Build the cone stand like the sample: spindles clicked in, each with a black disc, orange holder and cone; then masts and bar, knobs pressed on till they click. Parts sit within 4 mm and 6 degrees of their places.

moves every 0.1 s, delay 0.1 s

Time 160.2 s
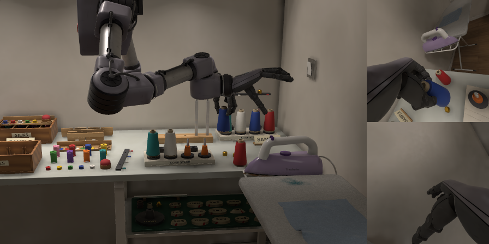C515 R569571589582557490558419510096t515488623i526605624m505606625r484606622l460602603e453558537 L543621741501600500422501562035t514481625i522431626m505430626r488458557l472461552e451594743

L452495481500511501500
L451496481499511501500
L452497482499510501500
L455498483499510501500
L462500485499509500500
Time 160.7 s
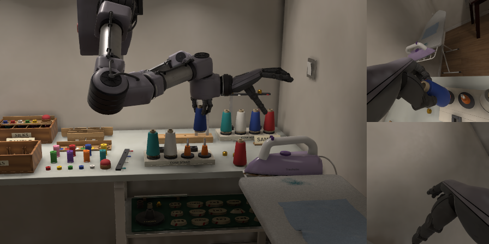C515 R569571590582557490558419510096t515488623i526605624m505606625r484606622l460602603e453558537 L517618731500600500435500576035t515481625i522431626m505430626r488458556l472460552e429593746

L471502489499506500500
L482505493500504501500
L492507496
L498505499
L499502500
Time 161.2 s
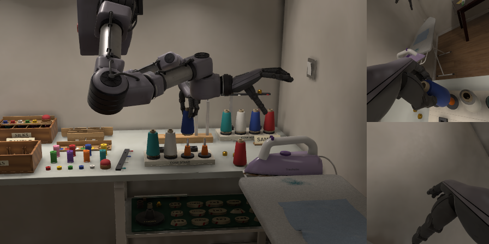C515 R570571589582557490557419510096t515488623i526605624m505606625r484606622l460602603e453558537 L506620727500600500442500581035t515481625i522431626m505430626r488458556l472460552e416591745

hold
hold
hold
L501505500
L502510499
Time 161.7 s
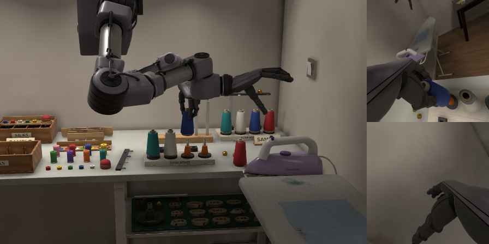C515 R569571590582557490557419510096t515488623i526605624m505606625r484606622l460602603e453558537 L506621727500600500442500581035t515481625i522431626m505430626r488458556l472460552e416591744

L501513499
L500513500
L500516500
L500520500
L500525500
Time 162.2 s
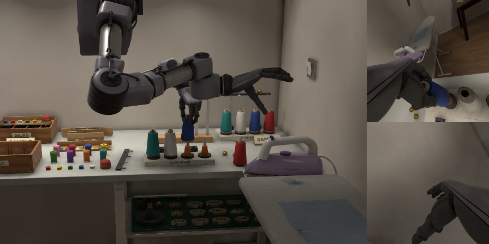C515 R569571590582557490557419510096t515488623i526605624m505606625r484606622l460602603e453558537 L506629727500600500442500581035t515481625i522431626m505430626r488458556l472460552e416592740

L500529500
L500527500
L500521500
L500514500
L500509500
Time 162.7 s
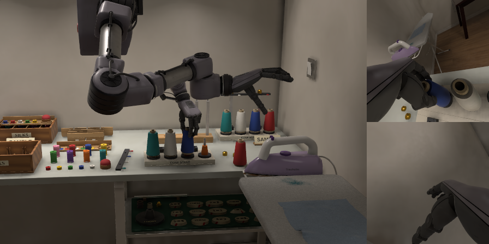C515 R569571590582557490557419510096t515488623i526605624m505606625r484606622l460602603e453558537 L506642727500600500442500581035t515481625i522431626m505430626r488458556l472460552e416593736

L500504500
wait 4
Lt501490499i500504499m500505499
L500500500t500501500i500501500m500501500
Li500499500m500499500
L500498500
L500492500t500499500i500498500m500498500
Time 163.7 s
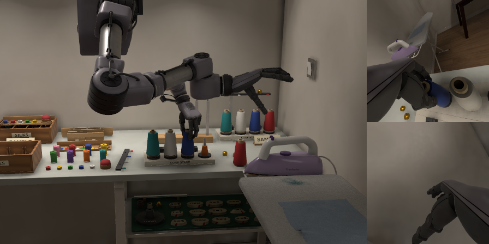C515 R569571590582557490557419510096t515488623i526605624m505606625r484606622l460602603e453558537 L506643727500600500442500581038t515484625i522430626m505430626r488458556l472460552e416593735

L501484500t500501500
L506477500t500504500i500495500m500495500
L514475499t500506500i501490500m500491500r500501505l500501504
L529479497t500508500i501488500m500489500l501502505
L542486495t500509500i501488500m500489500r500501505l501502506
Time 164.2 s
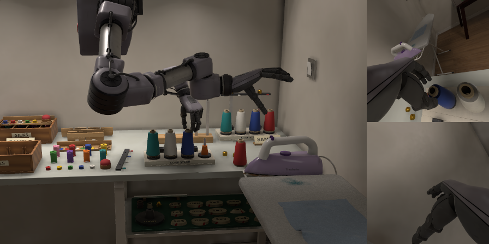C515 R569571590582557490557419510096t515488623i526605624m505606625r484606622l460602603e453558537 L511633727500600500442500581050t515487625i523423626m505422626r488459558l473461553e423595735

L547493494t500508500i501491500m500491500r500501505l500501504
L549497494t500504500r500501505l500500503
L548499494
L548500495500500499500
L547502495
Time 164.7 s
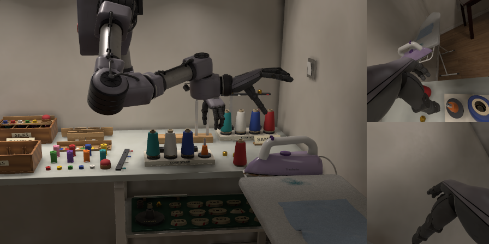C515 R569571590582556490557419510096t515488623i526605624m505606625r484606622l460602603e453559537 L534631723499600500442500581069t515496625i524412626m505412626r489460565l473462559e446597727

L547504495
L545508494
L540513495
L528518497
L516520499
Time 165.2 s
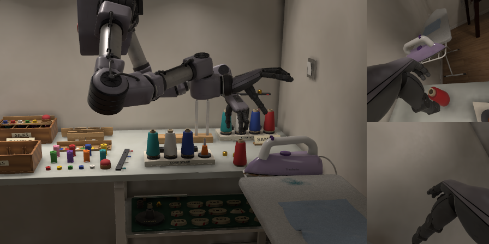C515 R569571590582557490557419510096t515488623i526605624m505606625r484606622l460602603e453559537 L558634720500600499442500581069t515495625i524412626m505411626r489460566l473462559e469592723

L505517500
L501513500
L500506500
L500502500
hold
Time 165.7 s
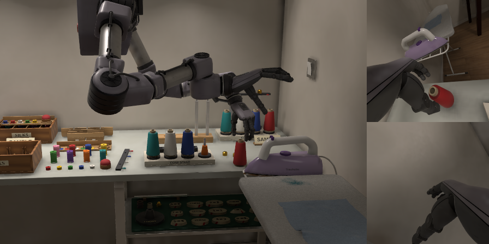C515 R569571590582557490557419510096t515488623i526605624m505606625r484606622l460602603e453558537 L562642720500600500442500581069t515495625i524412626m505411626r489460566l473462559e473590722

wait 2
L499505500t500499500i500501500m500503500
L499510500t500497500i500503500m500505500
L499515500
L500517500i500503500m500505500
L500518500t500497500i500503500m500506500
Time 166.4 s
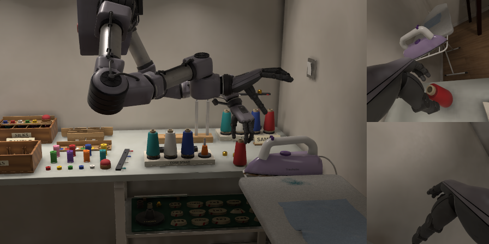C515 R569571590582557490557419510096t515488623i526605624m505606625r484606622l460602603e453558537 L562646720500600500442500581064t515493625i524414626m505415626r489460566l473462559e473590722

L500516500i500503500
L500510500500499500500i500504500m500506500
L500506500t500497500i500504500m500506500
Li500504500m500506500
Lt500497500i500505500m500506500
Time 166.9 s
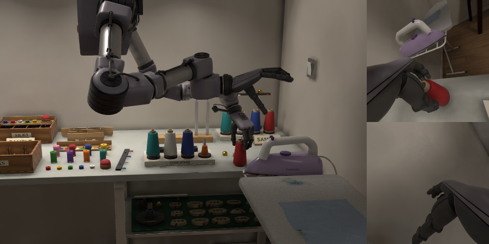C515 R569571590582557490557419510096t515488623i526605624m505606625r484606622l460602603e453558537 L562653720500600500441500581053t515490625i524419626m505425626r489460566l473462559e474590723

Lt500497500i499505500m500506500
Lt500496499i499506499m500506499
Lt500495499i499506499m500503499
L500499500t500495500i499506500m500500499
L500496500t500500501
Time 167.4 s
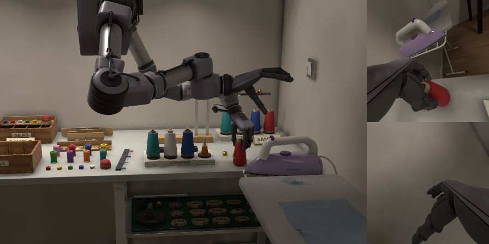C515 R570571590582557490557419510096t515488623i526605624m505606625r484606622l460602603e453558537 L562653720500600500441500581042t515486624i523427625m505431626r489460566l473462559e474590723

L500490500t500501500i500504500
L499482501i499506500
L497475501
L492466502i500505500m500499500
L486458503i499506500
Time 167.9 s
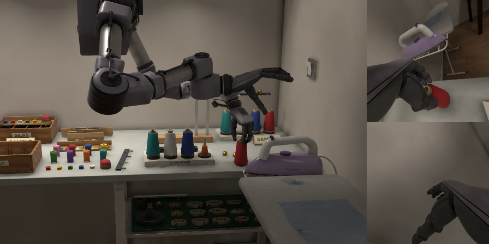C515 R570571590582557490557419510096t515488623i526605624m505606625r484606622l460602603e453558537 L561646720500600500441500581038t515486624i522434626m505430625r489460566l473462559e472591722

L477458505i499506500
L469461507i499506500
L461470509i499506499
L456477510i499506499
L453482511i499505500
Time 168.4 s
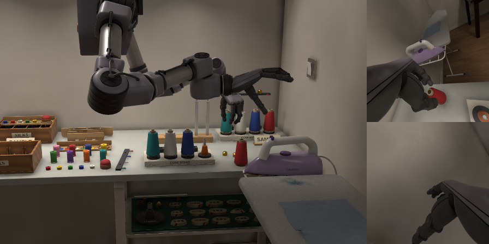C515 R570571590582557490557419510096t515488623i526605624m505606625r484606622l460602603e453558537 L548625723501600500441500581035t515486624i521443625m505429625r489460566l473462559e460595726

L455487511i500504500
L462493509t500494500i500500499m500501500
L469498507t501487499i500503498m500505499r500500499l500500499
L482503504t500495500i500501500m500502500r500500501l500500501
L491507502t500495500m500504500l500500501
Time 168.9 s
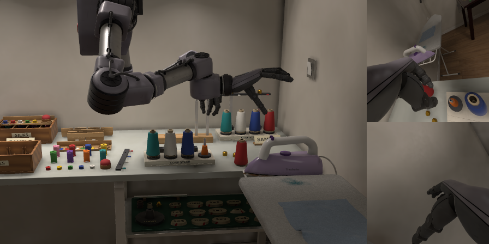C515 R569571590582557490558419510096t515488623i526605624m505606625r484606622l460602603e453558537 L525619729501600500441500581023t515478624i521449624m505432625r489460565l473462559e437595739

Lt499496501m500503501r500500501l500500501
Lm500504500
Lt500494500m500504500
Lt500493500m500505500
L500501500t500493499
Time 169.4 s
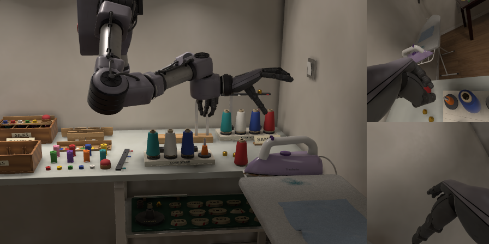C515 R569571590582557490557419510096t515488623i526605624m505606625r484606622l460602603e453558537 L524620729500600500441500581014t515472625i521449625m505437625r489460566l473462560e436595740

Lt500494500m500505500
Lt500494500m500505500
Lm500505500
Lt500495500m500505500
L501500499t500501500i501492501m500498500
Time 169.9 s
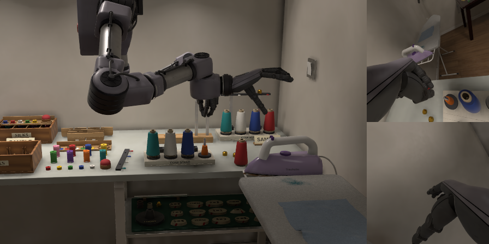C515 R569571590582557490557419510096t515488623i526605624m505606625r484606622l460602603e453558537 L524621729500600500441500581002t515463625i521449625m505444625r489460566l473462560e436595740

L507500498t500505500i501489501m500493500
L515501498t500509500i501487500m500489500
L523506497t500511500i501488500m500489500
L529510496t500512500i501488500m500489500
L536514494t500512500i501488500m500489500
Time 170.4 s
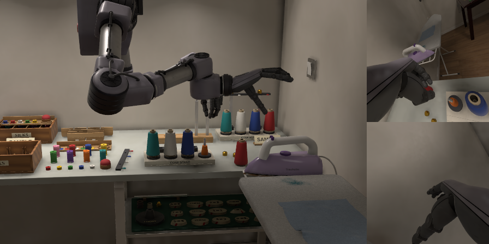C515 R569571590582557490557419510096t515488623i526605624m505606625r484606622l460602603e453559537 L530622728500600500441500581019t515470625i522436625m505435625r489460566l473462560e442596736

L540517494t500512500i501488500m500488500
L541518493501501500500t500512500i501489500m500488500
L539518494t500512500i501489500m500489500
L538519494t500510500i501490500m500491500
L534520495m500494500
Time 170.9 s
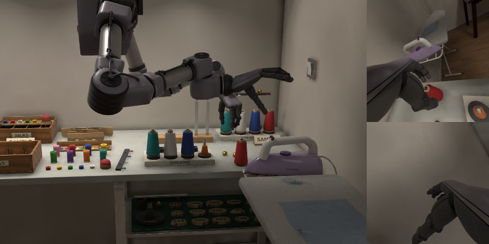C515 R570571589582556490557419510096t515488623i526605624m505606625r484606622l460602603e453559537 L550631725499600500442500581055t515488625i524418626m505418625r489460566l473462560e463594727

L527519496i500497500
L519517497
L510514499
L503510500
L500505500
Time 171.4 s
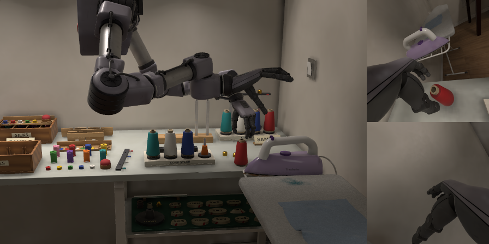C515 R570571590582557490557419510096t515488623i526605624m505606625r484606622l460602603e453559537 L563640722499600500442500581067t515494625i524412626m505412625r489460566l473462560e474590724

hold
hold
hold
hold
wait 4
L500505498t500499500i500502500m500502500
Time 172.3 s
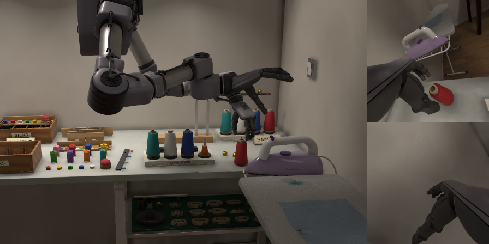C515 R569571590582557490557419510096t515488623i526605624m505606625r484606622l460602603e453558537 L563642722500600500442500581068t515494625i524412626m505412625r489460566l473462560e474590724

L500510497t500496500i500504500m500505500
L499515497i500504500
L500518498t500496500i500505500m500505500
L500518499t500496500i500505500m500505500
L500515500i500505500m500505500
